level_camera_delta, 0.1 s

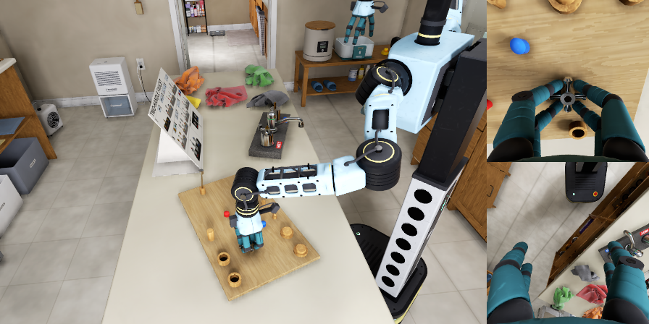R 451 398 1336, 0 100 0, -70 0 -71, 112, tips 19 -66 131, 19 66 131, -19 66 131, -19 -66 131. L -12 741 590, 0 100 0, 33 0 -94, 14, tips 19 15 131, 19 -15 131, -19 -15 131, -19 15 131. Base. Camera 767, -2 61 80, 100 4 0

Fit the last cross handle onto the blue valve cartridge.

R500500500 L500500500500500500492t500496500i500505500m500504500r500495500 B500500500
